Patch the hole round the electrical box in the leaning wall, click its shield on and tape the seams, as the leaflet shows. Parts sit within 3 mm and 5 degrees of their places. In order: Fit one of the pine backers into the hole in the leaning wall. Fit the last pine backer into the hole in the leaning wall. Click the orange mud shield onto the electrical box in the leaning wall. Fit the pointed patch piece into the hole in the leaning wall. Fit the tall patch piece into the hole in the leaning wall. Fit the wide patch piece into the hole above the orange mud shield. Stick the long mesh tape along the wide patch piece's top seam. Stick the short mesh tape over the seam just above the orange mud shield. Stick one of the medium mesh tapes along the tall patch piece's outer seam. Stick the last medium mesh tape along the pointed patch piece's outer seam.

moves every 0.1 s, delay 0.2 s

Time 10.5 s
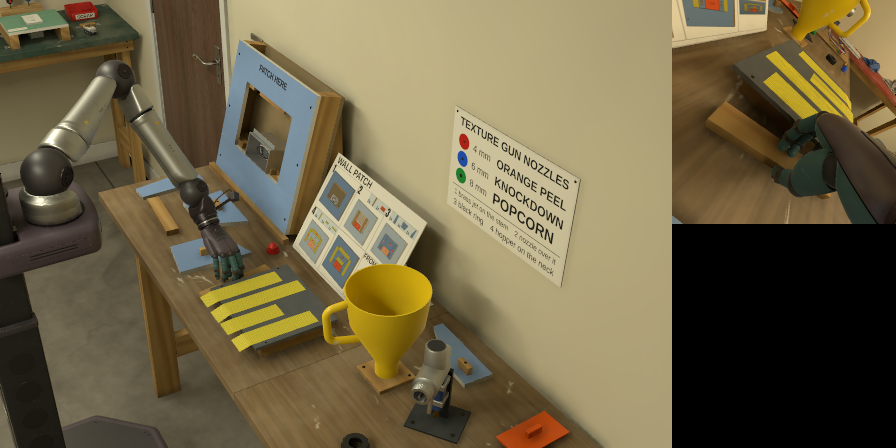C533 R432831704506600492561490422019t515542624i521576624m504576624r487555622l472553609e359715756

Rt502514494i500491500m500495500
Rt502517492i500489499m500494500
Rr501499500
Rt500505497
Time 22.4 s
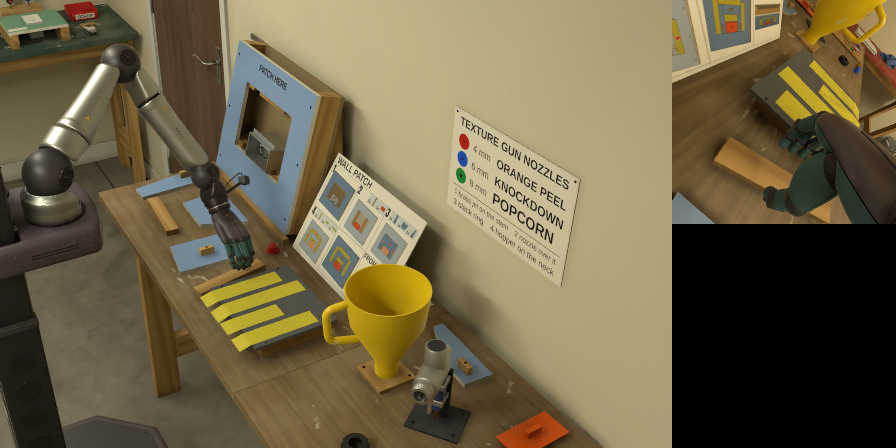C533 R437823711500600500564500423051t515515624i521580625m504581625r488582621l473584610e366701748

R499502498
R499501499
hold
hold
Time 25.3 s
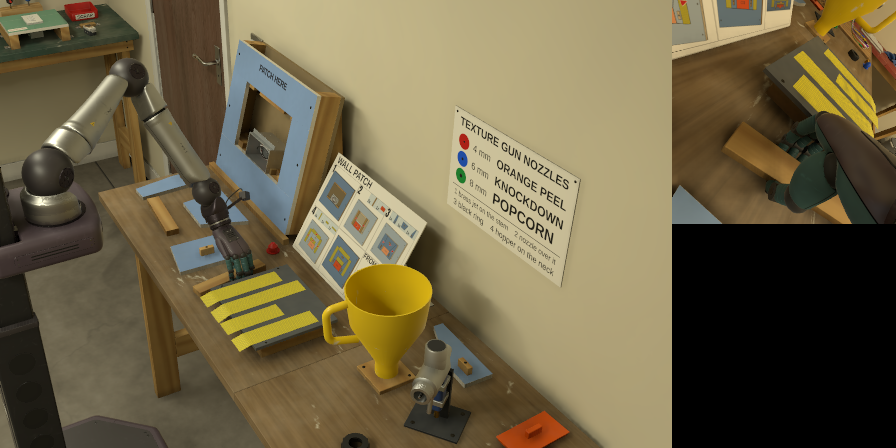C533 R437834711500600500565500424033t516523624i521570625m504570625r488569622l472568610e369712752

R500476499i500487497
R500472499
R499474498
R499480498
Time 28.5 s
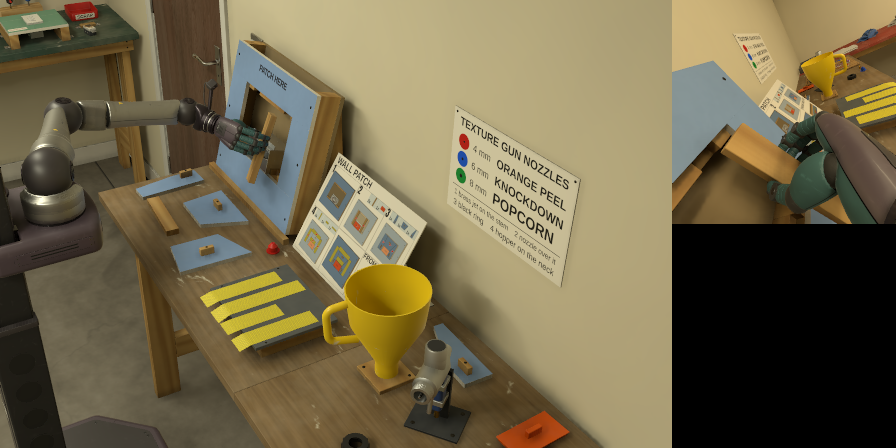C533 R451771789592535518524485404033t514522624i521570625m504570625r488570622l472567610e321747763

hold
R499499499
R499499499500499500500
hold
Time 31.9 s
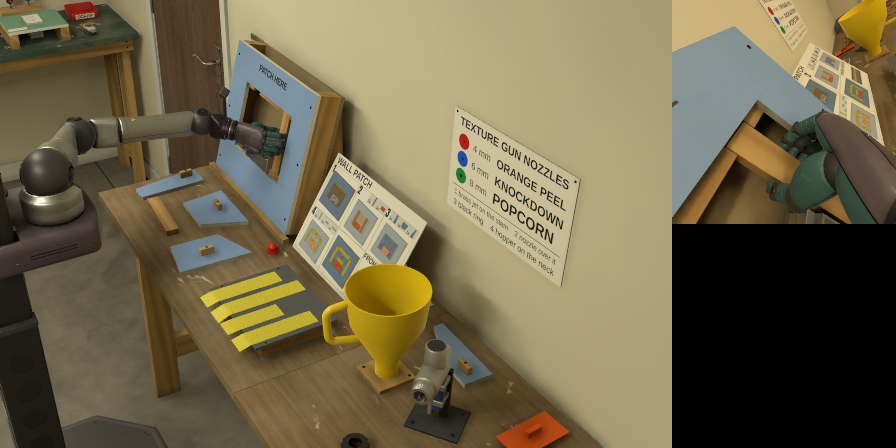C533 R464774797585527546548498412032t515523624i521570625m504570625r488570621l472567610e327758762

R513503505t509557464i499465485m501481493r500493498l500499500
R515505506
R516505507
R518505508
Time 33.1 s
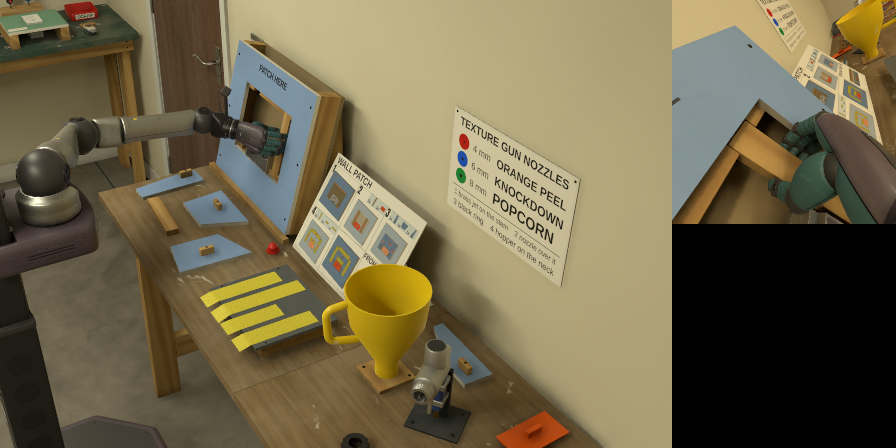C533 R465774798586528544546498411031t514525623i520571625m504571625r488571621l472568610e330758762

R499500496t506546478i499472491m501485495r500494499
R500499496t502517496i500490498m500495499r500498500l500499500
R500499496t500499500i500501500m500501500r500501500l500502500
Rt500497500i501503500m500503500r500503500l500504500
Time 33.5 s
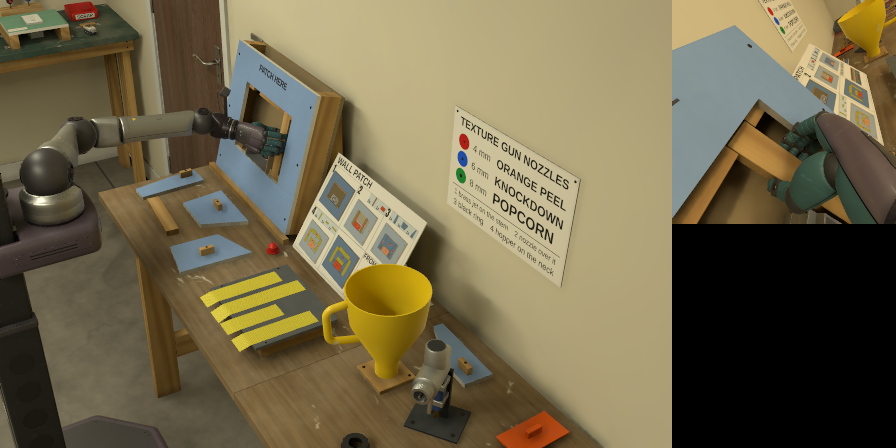C533 R464774798585527545548498412031t514524624i520571625m504571626r487571621l472567610e327758762

Rt500496499i500505500m500506499r500505500l500506500
Rt500491500i500508500m500510499r500510500l500512499
Rt500493501i500508500m500510499r500508500
Rt501497501i500504500m500510499r500502500l500506500
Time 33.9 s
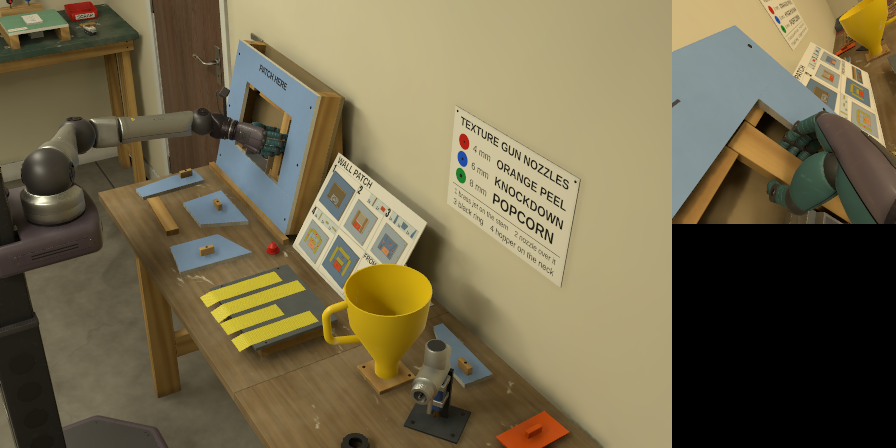C533 R464774798584526547549499413044t514517624i520578626m504575625r487579621l472576609e326758762

R501499493i500497500m500509499r500496500l500501500
R493497488r500496500
R484494482499500500500t500497500i501500500m500513499r500502500l500504500
R473491477496499501500m500514500l500504500
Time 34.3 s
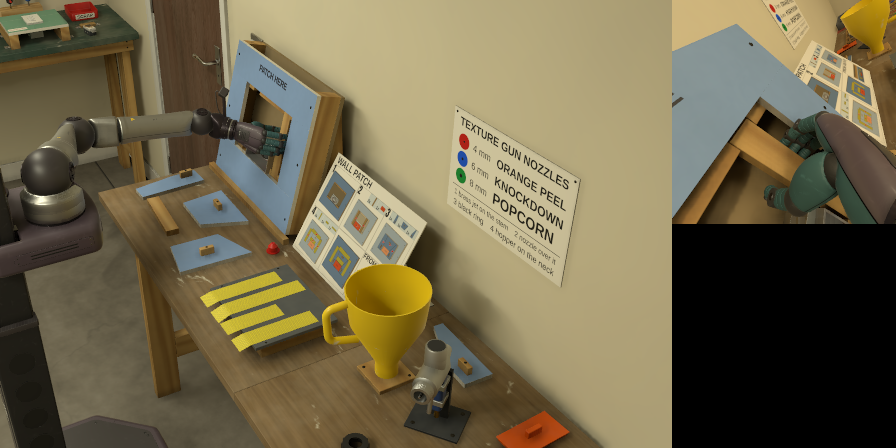C533 R463774798584526547549499413047t515516624i520579626m504578625r487578621l472579609e325758762

R465490475491498502500m500514500
R459491478484495504500i500501500m500504501
R454496481477493506500m500492501
R450502484471490507500m500490501
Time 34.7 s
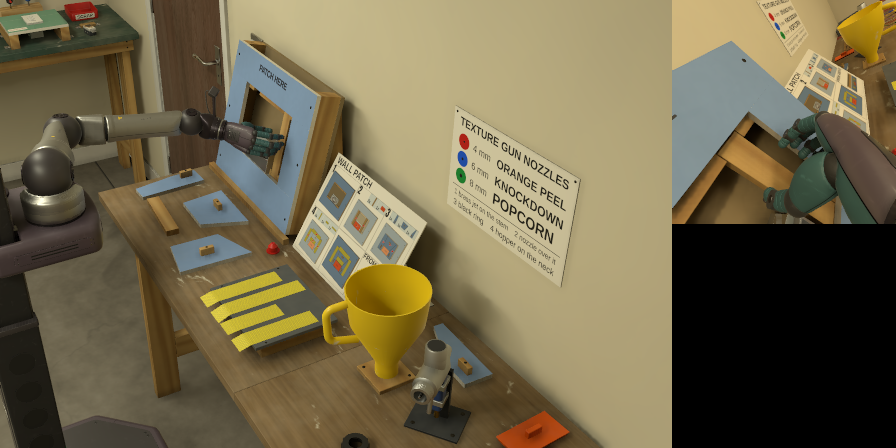C533 R454771791583532547551493414058t515513624i521580626m504591624r487581621l472583609e313754761

R446508486468488508500
R441515488467486509500
R437521490467485510500
R433527492468483511500m500499500
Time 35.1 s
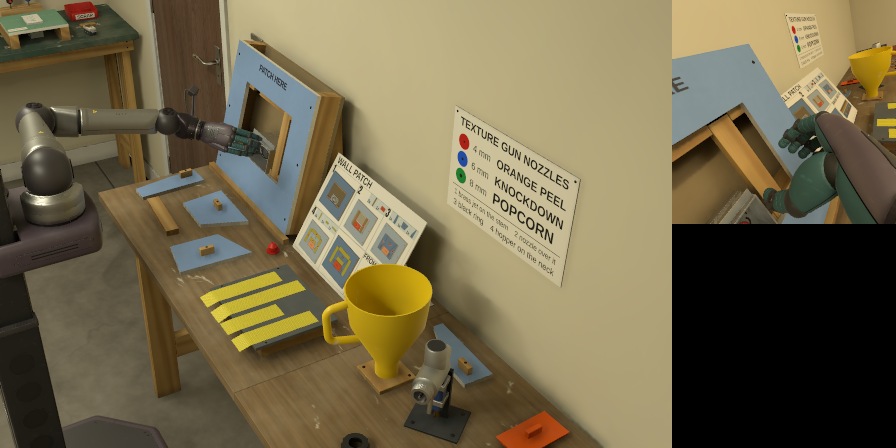C533 R434775787572556541565468431053t515513624i521580626m504582625r487581621l472583609e297743756

R431532493469481511500
R431536495471479512500
R432539495472478513500
R434542497474477514500
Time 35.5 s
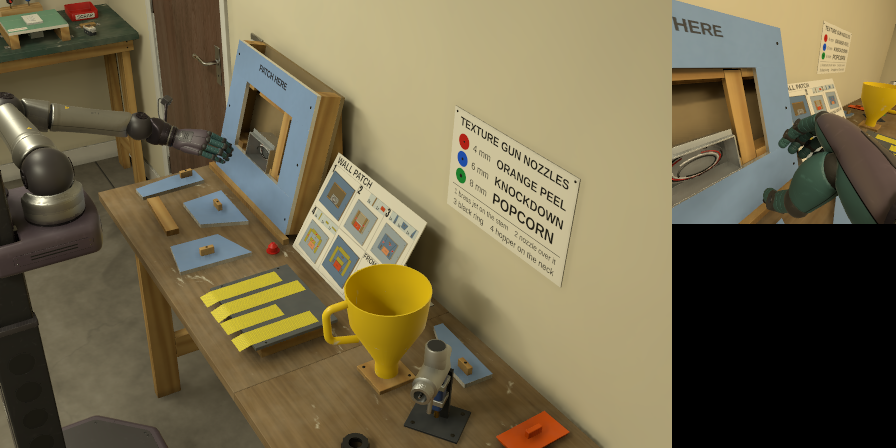C533 R414785785558575533579458455053t515513624i521580626m504581625r487581621l472583609e283733747

R437544498475476514500
R442546499477475515500
R447547500478474516500
R455547501480473518500
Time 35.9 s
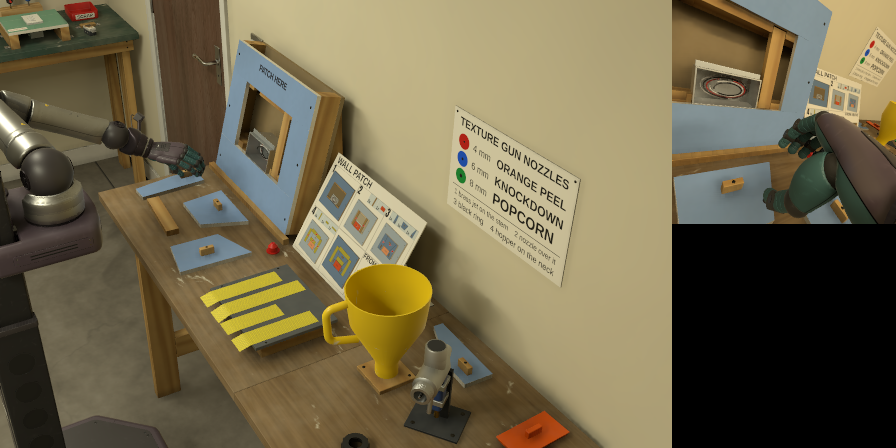C533 R392799784538590521593464490053t515513624i521580626m504581625r487581621l472583609e277721740

R462546501481472519500
R472541501484474518500
R480536501487476517500
R489526501491482513500
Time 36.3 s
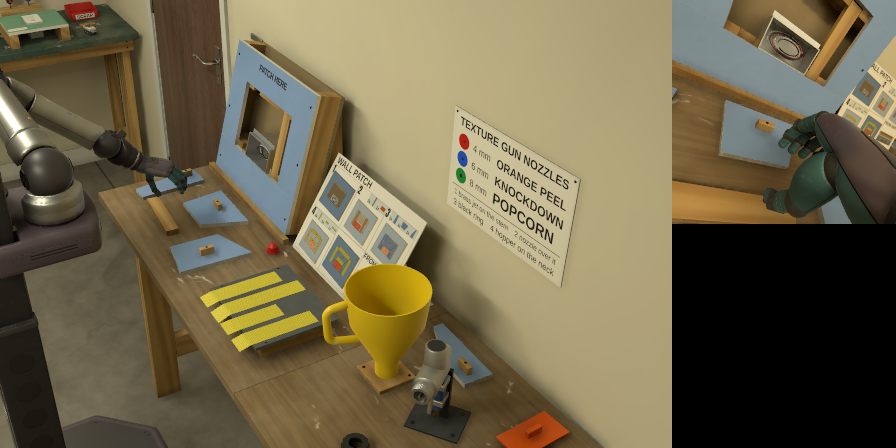C533 R378815784514599508595484525053t515513624i521580626m504581625r487581621l472583609e286708743

R494517501494487510500
R497509500
hold
hold
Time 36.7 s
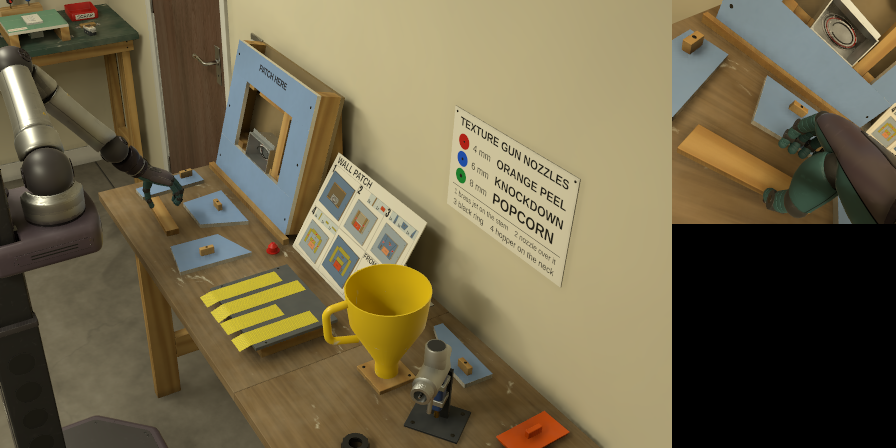C533 R374823784501600501591499542053t515513624i521580626m504581625r487581621l472583609e300702748

hold
R501499499500500500500
hold
R501503498
R500509495500499500500
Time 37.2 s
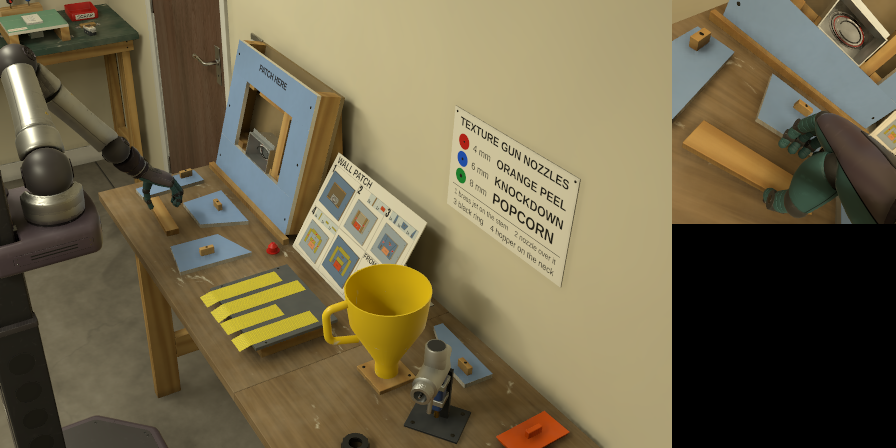C533 R374823784500600500590499543053t515513624i521580626m504581625r487581621l472583609e301701748

R501516494
R501521493500499501500
R501522495
R501520496
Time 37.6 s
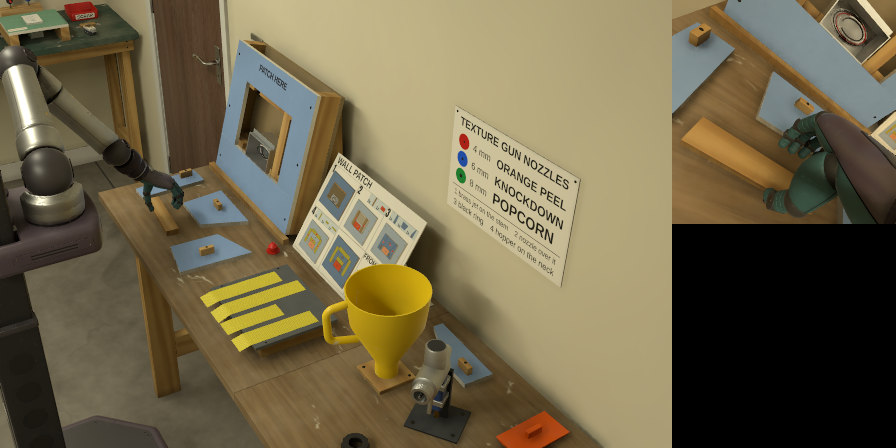C533 R374826783500600500590500544053t515513624i521580626m504581625r487581621l472583609e301705750

R500516498
R500511499
R499507499
hold
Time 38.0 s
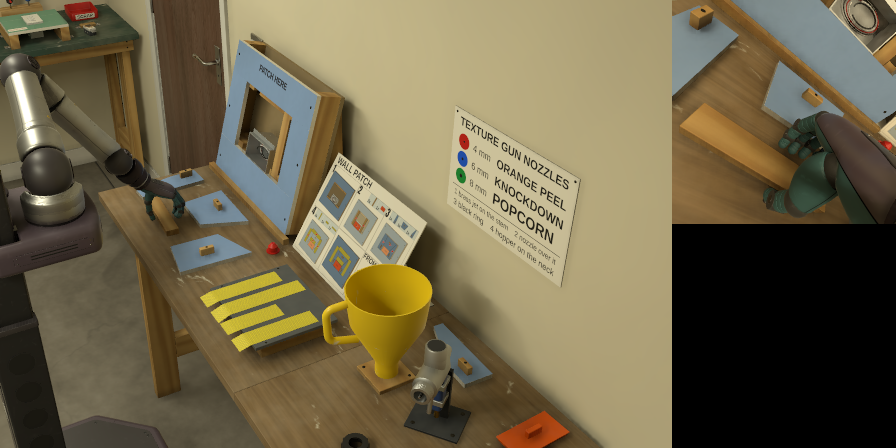C533 R375833782500600500590500544053t515513624i521580626m504581625r487581621l472583609e301711752

R500501499
hold
Rt500505500i500495500m500495500r500495500l500495500
hold
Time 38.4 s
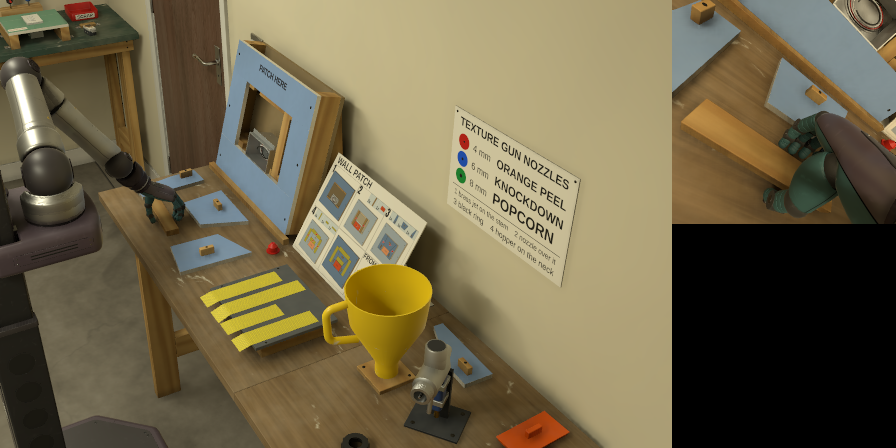C533 R374834782500600500590500544053t515513624i521580626m504581625r487581621l472583609e300712752

Ri500495500m500495500r500495500l500495500
Rt500504500i500494500m500495500r500495500l500495500
Rt500504500i500494500m500495500r500495500l500495500
Rt500504500i500494500m500495500r500495500l500495500
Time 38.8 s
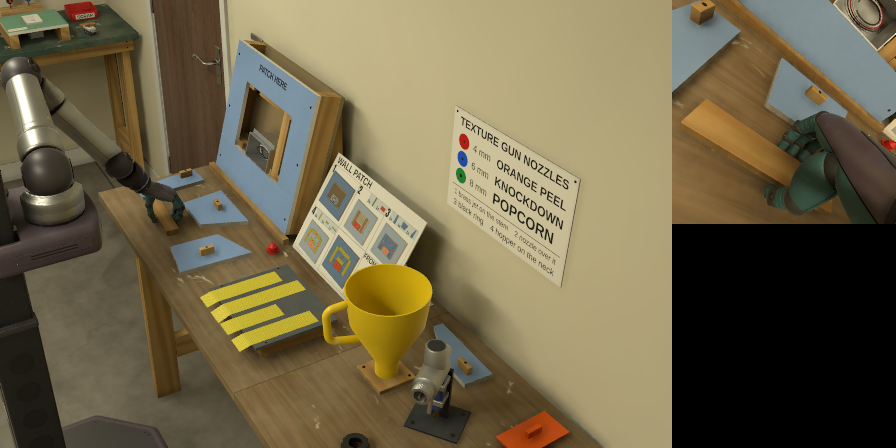C533 R375834782500600500590500544042t515518624i521575626m504575625r487576621l472577609e300712752

Rt500504500i500494500m500495500r500495500l500495500
Rt500499500i500499500m500495500r500496500l500495500
Rt500501500i500498500m500499500r500493500l500494500
Rt501510498i500494498m500499499
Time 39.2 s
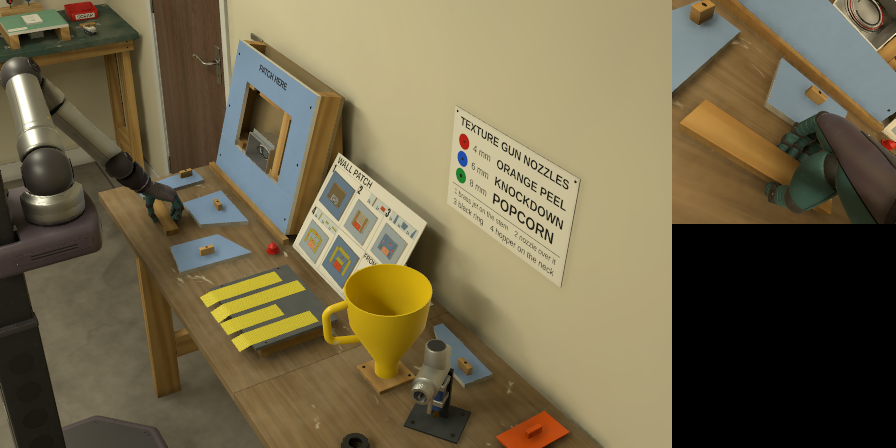C533 R375834782500600500590500544036t515519625i521570626m504569626r487569621l472570609e300712752

Rt501520496i499491498m500498499r500499500
Rt502525494i499489497m500495498r500497499
R500496499t501523494
R500489499t501523494i500487497m500494498l500498500
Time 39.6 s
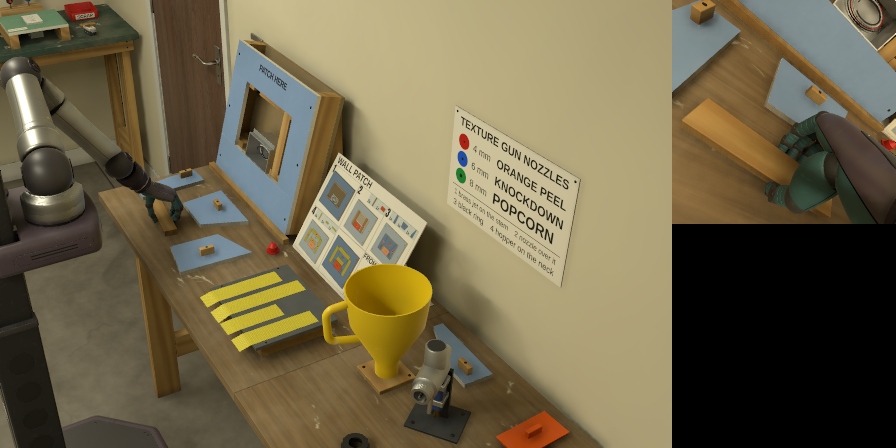C533 R374834782500600500590500544033t516521624i521569626m504569625r487568622l472567609e300712752

R500480499
R500473499
R500472499
R500476499
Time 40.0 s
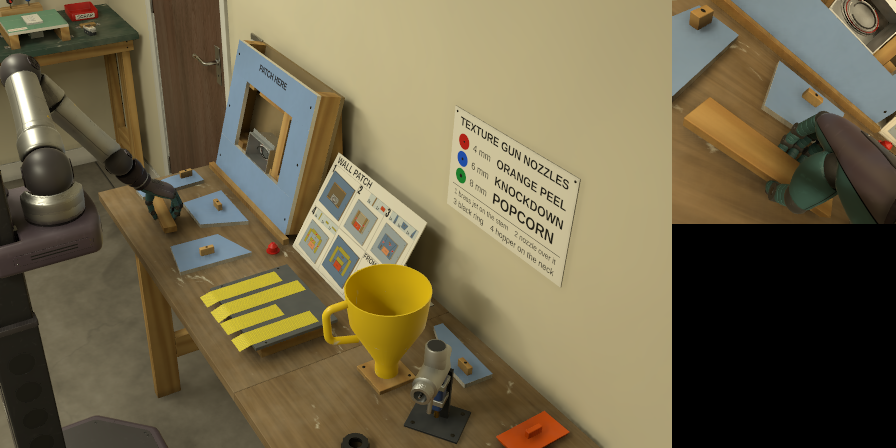C533 R374829782500600500590500544033t516521624i521569626m504569625r487568622l472565609e301707751

R500483499
R500490499
Rt500522494r501496499
hold
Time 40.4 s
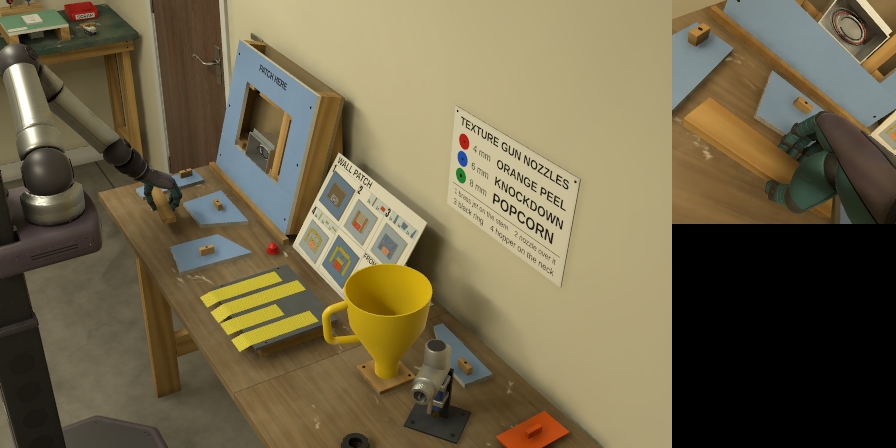C533 R375823782500600500590500544033t516521624i521569626m504569625r487568622l472565609e302701748

hold
R502482501503493497500
R506463504506486493500e481491485
R512442509509478489500e476486479
R518432513511474486500e480485480
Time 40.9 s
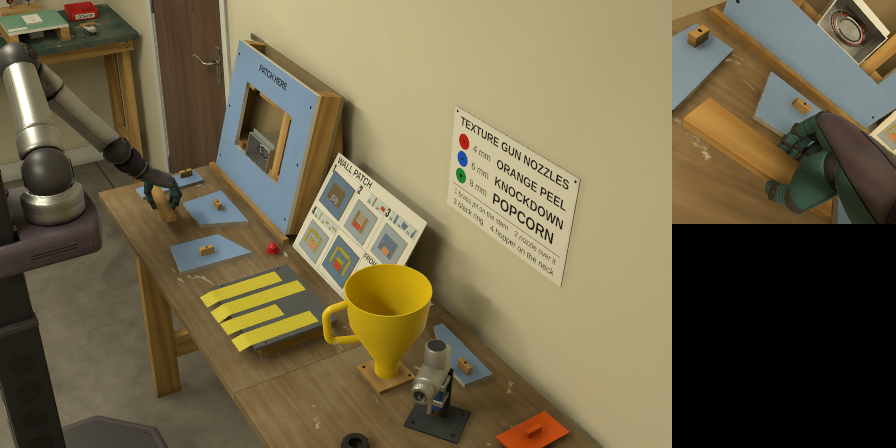C533 R375819783502600502587497549033t516521624i521569626m504569625r488568622l472565609e300699746

R525427520511472485500e491484484
R531427525510472484500t499522494
R537430530509472482500
R541433533508473481500
